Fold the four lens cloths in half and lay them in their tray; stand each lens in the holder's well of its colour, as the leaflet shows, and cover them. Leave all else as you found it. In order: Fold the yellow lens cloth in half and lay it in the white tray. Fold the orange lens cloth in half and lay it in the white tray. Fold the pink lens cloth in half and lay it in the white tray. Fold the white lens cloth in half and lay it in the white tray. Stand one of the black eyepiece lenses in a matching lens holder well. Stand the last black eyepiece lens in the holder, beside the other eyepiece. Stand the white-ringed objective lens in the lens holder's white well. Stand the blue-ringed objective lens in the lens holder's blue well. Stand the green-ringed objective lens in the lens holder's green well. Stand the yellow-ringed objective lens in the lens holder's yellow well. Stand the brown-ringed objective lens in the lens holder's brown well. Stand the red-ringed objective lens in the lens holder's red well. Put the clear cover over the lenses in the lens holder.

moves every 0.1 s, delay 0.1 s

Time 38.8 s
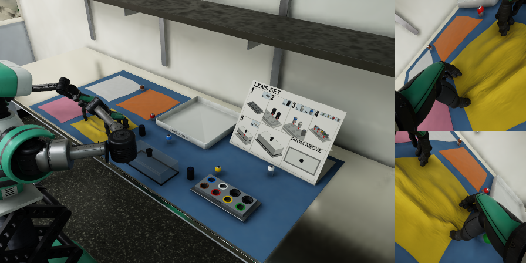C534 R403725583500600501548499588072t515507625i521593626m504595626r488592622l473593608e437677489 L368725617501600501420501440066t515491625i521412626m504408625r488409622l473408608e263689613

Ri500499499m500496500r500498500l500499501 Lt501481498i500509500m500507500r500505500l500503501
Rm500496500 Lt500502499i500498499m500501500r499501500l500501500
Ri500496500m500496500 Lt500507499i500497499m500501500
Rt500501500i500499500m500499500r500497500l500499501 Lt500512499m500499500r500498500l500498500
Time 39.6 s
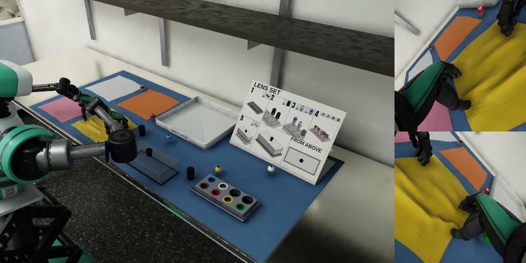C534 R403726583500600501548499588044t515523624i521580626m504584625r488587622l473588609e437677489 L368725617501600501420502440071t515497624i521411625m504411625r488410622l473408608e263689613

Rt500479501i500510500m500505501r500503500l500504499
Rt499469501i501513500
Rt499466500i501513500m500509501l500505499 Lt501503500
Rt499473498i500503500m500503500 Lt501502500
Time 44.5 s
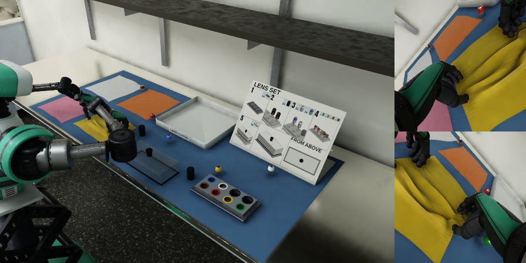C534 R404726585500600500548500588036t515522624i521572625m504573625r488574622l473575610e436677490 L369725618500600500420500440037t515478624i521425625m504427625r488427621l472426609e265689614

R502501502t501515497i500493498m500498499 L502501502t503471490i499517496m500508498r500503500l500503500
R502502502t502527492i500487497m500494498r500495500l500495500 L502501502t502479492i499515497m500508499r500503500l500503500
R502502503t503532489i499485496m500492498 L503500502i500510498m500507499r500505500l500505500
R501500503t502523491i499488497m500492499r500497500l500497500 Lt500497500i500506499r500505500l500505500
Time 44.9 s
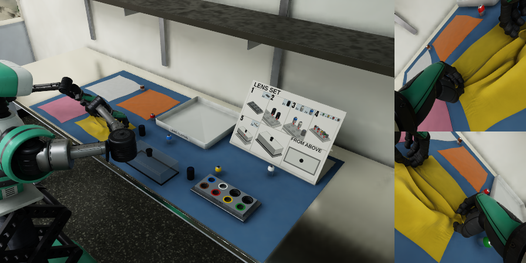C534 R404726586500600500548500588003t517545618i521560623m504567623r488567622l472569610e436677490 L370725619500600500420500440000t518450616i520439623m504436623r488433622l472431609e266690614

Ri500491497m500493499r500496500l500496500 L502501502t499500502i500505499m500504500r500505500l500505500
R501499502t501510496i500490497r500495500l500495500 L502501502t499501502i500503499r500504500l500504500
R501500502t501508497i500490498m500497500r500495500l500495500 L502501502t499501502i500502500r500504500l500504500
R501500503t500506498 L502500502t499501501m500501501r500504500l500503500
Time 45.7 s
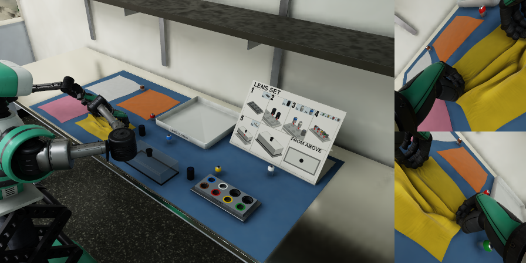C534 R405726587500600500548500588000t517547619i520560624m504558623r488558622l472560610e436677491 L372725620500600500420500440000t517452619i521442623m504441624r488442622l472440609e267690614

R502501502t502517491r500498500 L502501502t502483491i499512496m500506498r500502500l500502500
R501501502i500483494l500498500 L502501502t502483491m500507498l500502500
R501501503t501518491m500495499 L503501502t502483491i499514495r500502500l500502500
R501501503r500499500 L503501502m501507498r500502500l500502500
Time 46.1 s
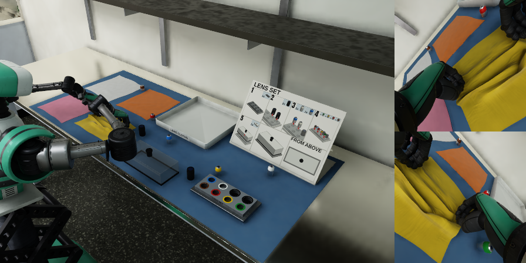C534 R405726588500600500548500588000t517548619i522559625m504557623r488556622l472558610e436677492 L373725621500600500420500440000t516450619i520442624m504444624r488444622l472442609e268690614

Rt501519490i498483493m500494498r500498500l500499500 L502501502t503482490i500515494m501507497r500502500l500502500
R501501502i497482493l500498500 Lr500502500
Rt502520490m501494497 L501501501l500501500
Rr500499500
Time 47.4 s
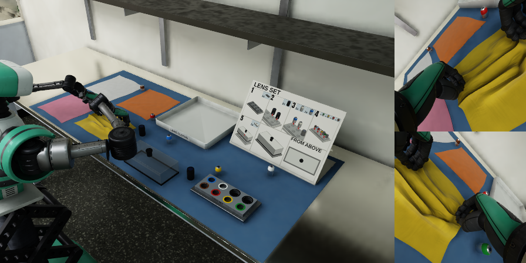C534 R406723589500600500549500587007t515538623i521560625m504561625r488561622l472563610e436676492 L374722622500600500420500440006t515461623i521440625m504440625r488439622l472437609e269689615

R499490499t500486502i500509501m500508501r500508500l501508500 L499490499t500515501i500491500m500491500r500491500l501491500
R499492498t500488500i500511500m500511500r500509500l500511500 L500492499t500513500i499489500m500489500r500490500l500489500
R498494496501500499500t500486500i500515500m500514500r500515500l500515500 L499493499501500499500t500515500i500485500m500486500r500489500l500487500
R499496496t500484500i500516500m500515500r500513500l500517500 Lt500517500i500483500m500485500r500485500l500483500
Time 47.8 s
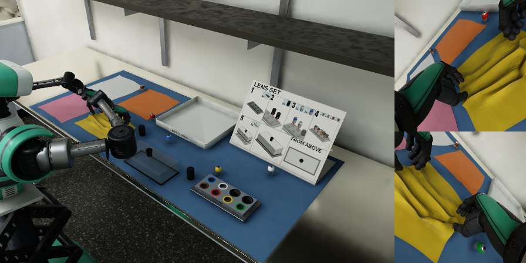C534 R406719588500600501549499587039t515520625i521574625m504574625r488573622l472576610e436675492 L373719621500600500420500440039t515480624i521426626m504426626r488427622l472424610e269688615

Rt500482500i500517500m500517500r500517500l501514499 L499498499t500518500i500483500m500483500r500482500l501484499
Rt500482500i500517500m500518500r500519500l501513497 Lt500518500i500483500m500482500r500480500l501485496
Rt500485500i500517500m500518500r500519499l500512495 Lt500516500i500483500m500482500r500480500l500486494
Rt500484498i500512499m500516499r500514499l500512495 Lt500515498i500488499m500484499r500484500l500490495
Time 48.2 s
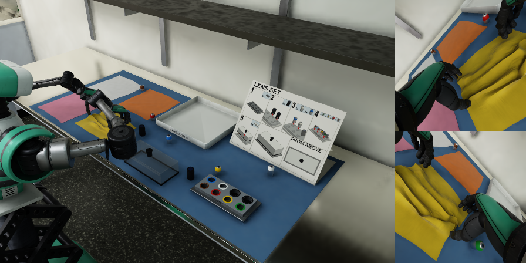C534 R405719588501600501549499587084t515498625i521597626m504596626r488596622l473594607e436674491 L373718621501600501420501440085t515503625i521403626m504404626r488403622l473405607e269688615

R499499500i500507499m500510500r500508500 Li500493499l500493496
Ri500504499m500505500r500506500l500505498 Li500496499r500496499l500495497
Rl499503498
Lr500499500
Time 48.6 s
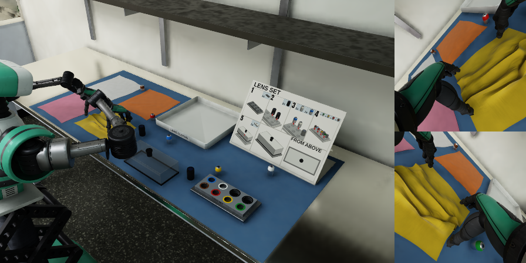C534 R405719588501600501549499587096t515488623i521604625m504606626r488606622l473602603e436674491 L373718621501600501420501440096t515512623i521395624m504394625r487394622l472396602e269688615

Ll500500501
hold
hold
hold
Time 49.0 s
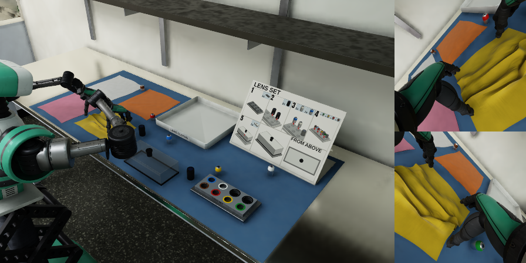C534 R405719588501600501549499587096t515488623i521604625m504606626r488606622l472601604e436674491 L373718621501600501420501440096t515512623i521394624m504394625r487393622l473397603e269688615

Ll499498499
hold
hold
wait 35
R498501499 L497501499
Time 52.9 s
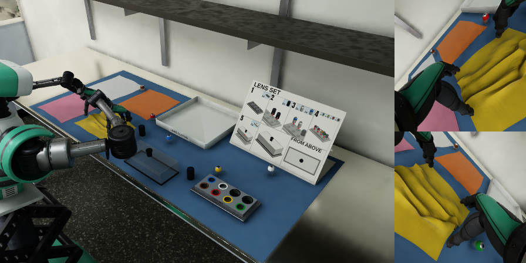C534 R405719588501600501549499587096t515488623i521604625m504606626r488606622l472601604e436674491 L373718621501600501420501440096t515512623i521394624m504394625r487393622l472395602e269688615

R496503498 L495502499
R494504498 L494504499
R493505498 L494505499
R494507499 L495507499
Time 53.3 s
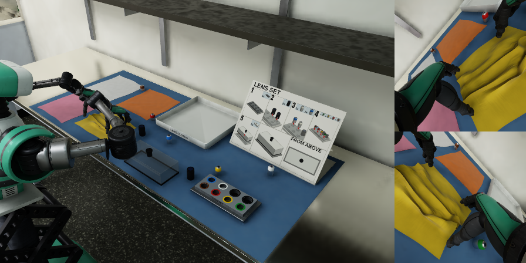C534 R403721587501600501549499587096t515488623i521604625m504606626r488606622l472601604e436675492 L371720621501600501420501440096t515512623i521394624m504394625r487393622l472395602e267689614

R497508499 L497508499
R499508500 L499508499
R500508500 L499508499
R500508500 L500507500
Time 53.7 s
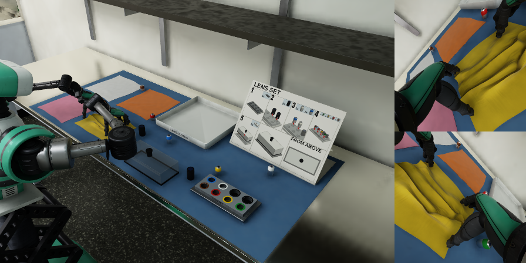C534 R402724587501600501549499587096t515488623i521604625m504606626r488606622l472601604e436676492 L370723620501600501420501440096t515512623i521394624m504394625r487393622l472395602e265689614

R500506500 L500506500
L500503500
hold
R500500499
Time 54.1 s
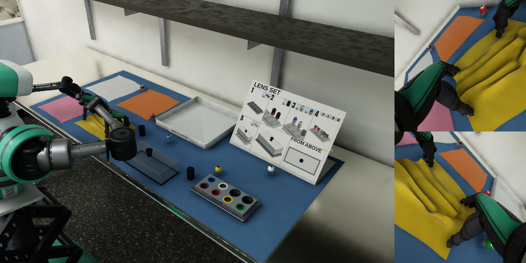C534 R402725587501600501549499587096t515488623i521604625m504606626r488606622l472601604e436677492 L370725620501600501420501440096t515512623i521394624m504394625r487393622l472395602e265690614

Rt500510502i500495501m500495500r500495500l500495503 Lt500489501i500505501m500506500r500505500l500504502
Ri500495501 L500500500
Rt500508501i500497500r500495500 Lt500490501i500505500m500506500r500504500
Rt500505500m500495500r500495500l500497501 Lt500492500i500506500m500506500r500504500
Rt500504500i500504498r500495500 Lt500492500i500506500m500506500r500504500
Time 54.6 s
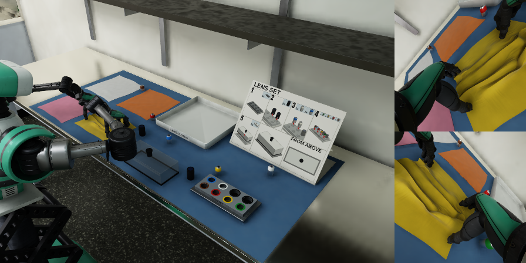C534 R402725587501600501549499587087t515496624i521595627m504601625r488601622l472596606e436677492 L370725620501600501420501440085t515501624i521401625m504400625r488398622l472399604e265690614

Rt500505500i500505498m500495500r500495500 Lt500493500i500506500m500506500r500504500l500497498
Rt500505500i500508498m500495500r500495500l500495502 Lt500493500i500506500m500506500r500504500l500496498
Rt500505500m500495500r500495500l500489502 Lt500494500i500506500m500506500r500504500
Rt500505500m500495500r500495500 Lt500494500i500506500m500505500r500504500
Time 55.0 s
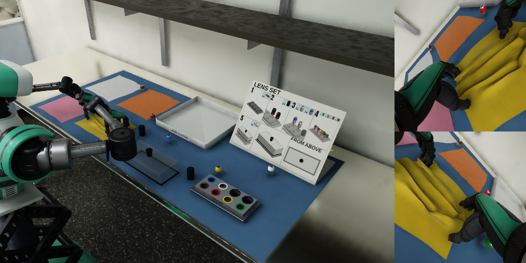C534 R402725587501600501549499587081t515501624i521599626m504595625r488594622l472592608e436677492 L370725620501600501420501440068t515492624i521408625m504408625r488404622l472396602e265690614

Rt500506500i500503499m500495500r500495500l500493500 Lt500495500i500506500m500505500r500504500
Rm500495500r500495500l500495500 Lt500496500i500506500m500505500r500504500
Rt500506500m500495500r500495500l500494500 Lt500496500i500506500m500505500r500504500
Rt500505500m500495500r500495500l500494500 Li500506500m500505500r500505500
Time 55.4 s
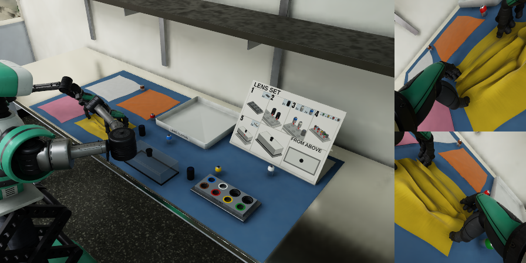C534 R402725587501600501549499587075t515505624i521603625m504588625r488588622l472581609e436677492 L370725620501600501420501440055t515486624i521416625m504415625r488409622l472395602e265690614

Rt500505500m500495500r500495500l500494500 Li500506500m500505500r500505500
Rt500505500m500495500r500495500l500494500 Lt500498500i500505500m500505500r500505500
Rt500505500m500495500r500495500l500494500 Li500505500m500504500r500505500
Rt500505500m500495500r500495500l500495500 Li500505500m500504500r500505500
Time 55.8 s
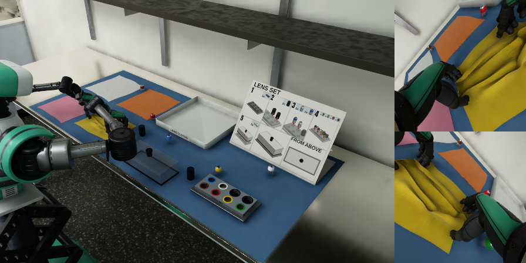C534 R402725587501600501549499587068t515510624i521603625m504581626r488580622l472572609e436677492 L370725620501600501420501440046t515483624i521422625m504422625r488416622l472395602e265690614

Rt500505500m500495500r500495500l500495500 Lt500498500m500504500r500505500
Rt500505500m500495500r500495500l500495500 Li500505500m500504500r500505500
Rt500505500m500495500r500495500l500495500 Lt500498500m500504500r500505500
Rm500495500r500495500l500495500 Lt500498500i500505500m500504500r500505500
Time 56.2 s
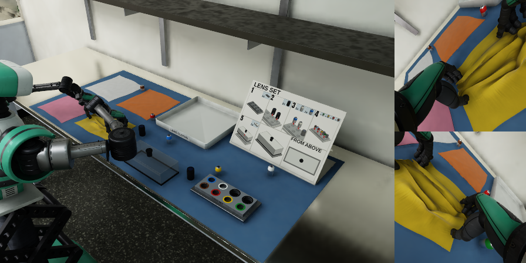C534 R402725587501600501549499587062t515512624i521603625m504576626r488575622l472566609e436677492 L370725620501600501420501440040t515482624i521427625m504426625r488421622l472395602e265690614

Rt500505500m500495500r500495500l500495500 Li500505500m500504500r500505500
Rm500495500r500495500l500495500 Lt500498500i500505500m500504500r500505500
Rt500505500m500495500r500495500l500495500 Lt500498500i500505500m500504500r500505500
Rt500505500m500494500r500495500l500495500 Lt500497501i500506500m500504501r500505500
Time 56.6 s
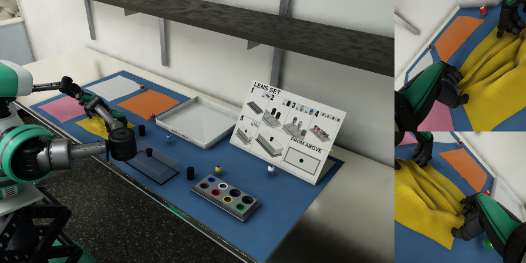C534 R402725587501600501549499587056t515515624i521603625m504570626r488569622l472560609e436677492 L370725620501600501420501440034t515480624i521431626m504431625r488428622l472395602e265690614

Rt500505500m500494500r500495500l500495500 Li500506500m500504501r500505500
Rt500505500m500494500r500495500l501495500 Lt500497500i500507499m500505500r500505500
Rt500506500m500494500r500495500l501495500 Lt500495500i500507500m500506500r500505500
Rm500494500r500495500l500495500 Li500507500m500506500r500505500
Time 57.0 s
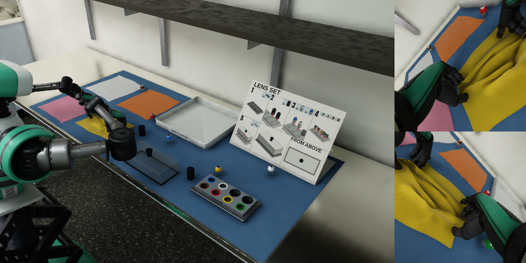C534 R402725587501600501549499587050t514518625i521603625m504562626r488561622l472553609e436677492 L370725620501600501420501440024t515477625i521437626m504438625r488435622l472395602e265690614

Rt501507500m500494500r500495500 Lt500495500i500506500m500505500r500506500
Rt501507500m500494500r500495500l500498500 Lt500495500i500509499m500506500r500505500
Rt501507500m500493499r500495500 Lt500495500i499509499m500506500r500506500
Rt500508500m500493499r500495500 Lt500495500i499507499m500506500r500506500
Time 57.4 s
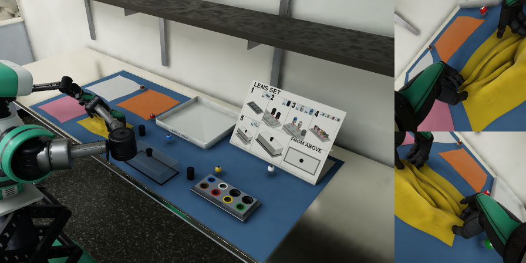C534 R402725587501600501549499587042t515522625i521603625m504557626r488556622l472549609e436677492 L370724620501600501420501440014t515472625i522441627m504444626r488441622l472395602e265690614

Rt500508499m500493499r500495500 Lt500494499i499503498m500506499r500506500
Rt500509499m500494499r500495500 Lt500493499m500507499r500506500
Rt500508499m500494499r500495500 Lr500506500
R500501500t500507500m500498499 Lt499496500i500501500r500506499
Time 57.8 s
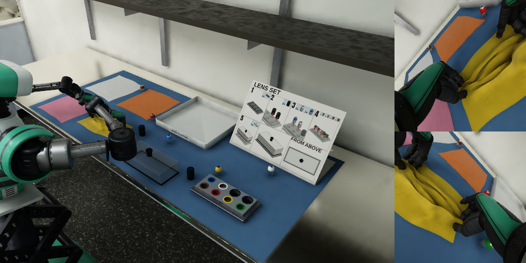C534 R402725587501600501549499587034t515529625i521603625m504551627r488550622l472549609e436677492 L370725620501600501420501440007t516469625i521444625m504450626r488448622l472395602e265690614

Rt500506500 Lt500486496i500508498m500503498l500501500
Rt500507500 Lt502474490i499515495m501507496l500501501
Rt500509499 Lt504464483i499520491m501511494l500501501
Rt501511497i500497501m501495498r499520500l498513501
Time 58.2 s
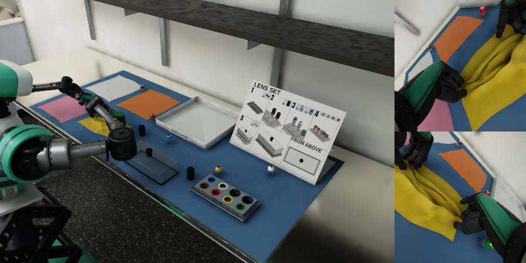C534 R402725587501600501549499587031t515532626i521603625m504552627r488547622l472549609e436677492 L370725620501600501420501440001t516465624i519447625m504451625r488453621l472396603e265690614

Rt503524491i500489503m501490496r500523500l500523500
Rt504534484i499482503m501487493 Ll500502501
Rt504534483i499483502m501486493 Ll500502501
Rt501525487 Ll500502501
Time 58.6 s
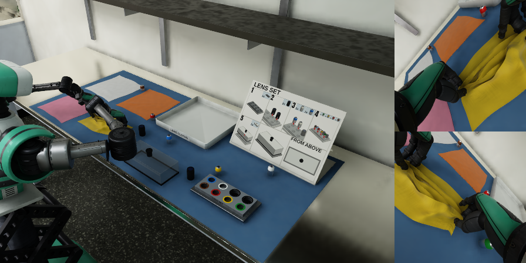C534 R402725587501600501549499587002t519552619i520588628m502549626r488569622l472570609e436677492 L370725620501600501420501440001t516465624i516447625m504451625r488453621l472399604e265690614

Rt499507496 Li503518492l500503501
Rt498500501i500496500m501498499r500499500l500499500 Ll500503501
Ll500503501
Rt498501500i500496500m500498499r500498500 Ll500503501
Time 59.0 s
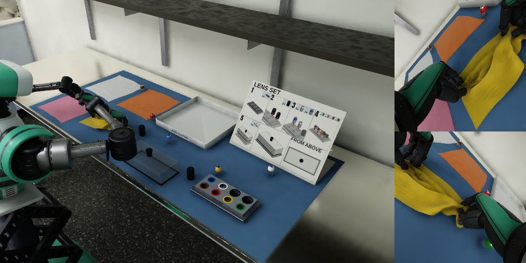C534 R402725587501600501549499587000t522565612i520585628m505541622r488569622l472571609e436677492 L370725621501600501420501440000t518464624i522447625m504452626r488453621l473407608e265690614

Rt496501500 Ll500503501
Ll500502501
Rt498502499i500495500l500499500
hold
